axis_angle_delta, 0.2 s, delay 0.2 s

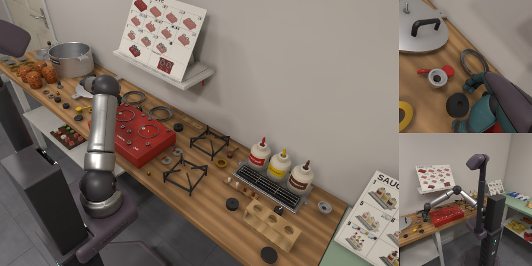R 478 523 35, 0 0 -100, 98 18 0, 64, tips 15 7 124, 24 86 125, 6 86 125, -10 40 66, -22 39 60. Base. Camera -199 -621 942, 60 46 -65, 64 -77 5

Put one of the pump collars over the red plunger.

position: 0.0 0.2 -1.7; rotation: 0.89 -0.18 -0.42 0.1; gripper: 5.3; thumb: 0.0 0.6 0.0; index: 0.0 -0.5 0.0; middle: 0.0 -0.5 0.0; ring: 0.0 0.0 0.1; little: 0.0 0.0 0.0
base: 0.0 0.0 0.0
